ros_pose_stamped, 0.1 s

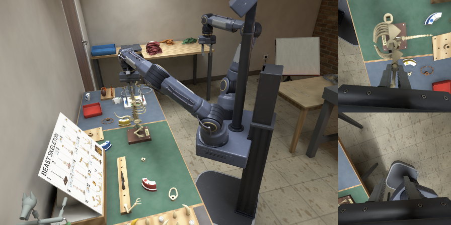R 281 -369 394, 0 -1 -100, -89 -45 0, 40. L 565 149 287, -1 0 -100, 88 47 -1, 13. Base. Camera -185 1118 849, 40 -76 -51, -90 -44 -5
right_pose: {position: {x: 0.2811, y: -0.3690, z: 0.3939}, orientation: {x: 0.852, y: -0.524, z: 0.001, w: 0.003}}
right_gripper: {position: 0.0403}
left_pose: {position: {x: 0.5647, y: 0.1488, z: 0.2869}, orientation: {x: -0.514, y: -0.858, z: 0.002, w: 0.005}}
left_gripper: {position: 0.0130}
base: {forward: 0.0000, left: 0.0000, turn_left: 0.000}

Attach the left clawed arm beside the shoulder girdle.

right_pose: {position: {x: 0.2811, y: -0.3690, z: 0.3939}, orientation: {x: 0.852, y: -0.524, z: 0.002, w: 0.003}}
left_pose: {position: {x: 0.5640, y: 0.1500, z: 0.2863}, orientation: {x: -0.514, y: -0.858, z: 0.001, w: 0.006}}
left_gripper: {position: 0.0000}
